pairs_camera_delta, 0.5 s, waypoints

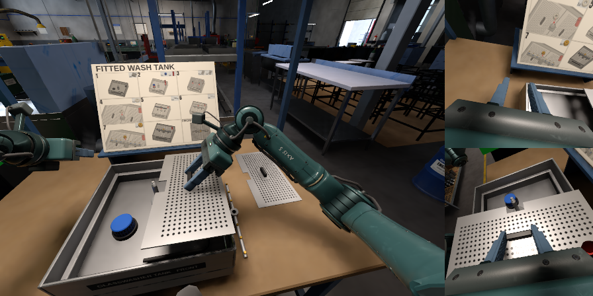R -83 77 422, -68 68 25, -16 -48 86, 50. L -399 17 460, -7 11 99, 100 -3 8, 40. Base. Head -10 34. Camera 493, 0 -83 -56

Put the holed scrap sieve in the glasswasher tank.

R: position x=-6 y=+12 z=+8 rotation rx=-0.1 ry=+0.2 rz=+0.3 grip=-12 | L: position x=+0 y=+0 z=-1 | base forward=+0 left=+0 turn_left=+0.0
